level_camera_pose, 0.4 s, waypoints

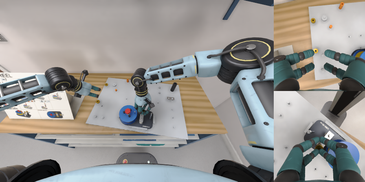R 42 487 240, 13 97 -23, -86 -1 -52, 0, tips 19 -6 130, 19 7 130, -19 5 129, -19 -8 129. L -263 438 336, 11 90 41, 97 0 -26, 21, tips 19 18 109, 19 -18 109, -19 -19 109, -19 19 109. Base. Head 0 52. Camera 583, 0 78 62, 100 0 0
R511622310513597477414499448000t500500500i500500500m500500500r500500500 L434610334511590541597500474021t500500500i500500500m500500500r500500500 B500500500 E500500

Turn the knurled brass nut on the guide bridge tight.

R512621313526596499495500400000t500501499i500496499m500498499r500501499 Li500500499
